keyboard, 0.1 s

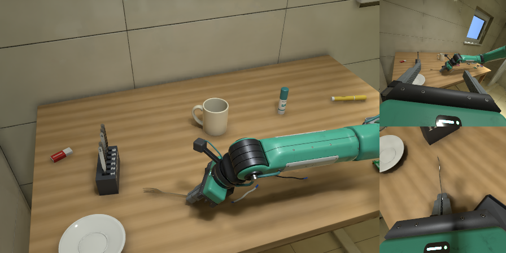R -6 690 572, -58 80 17, 27 -1 96, 2. L -133 417 180, 24 7 97, 97 -2 -24, 110. Camera 714, -1 63 78, 100 2 0

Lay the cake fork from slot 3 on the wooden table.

R> f1 z2
